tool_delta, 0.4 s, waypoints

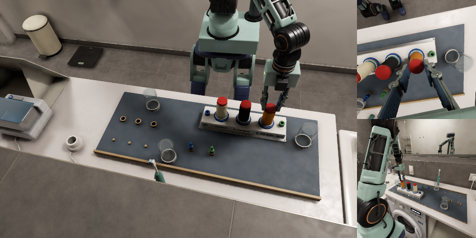R 257 749 574, 0 100 -1, 98 0 -18, 36. Base. Camera 914, -8 81 58, 100 9 0

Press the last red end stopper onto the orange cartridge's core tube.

R498499521500500500490 B500500500
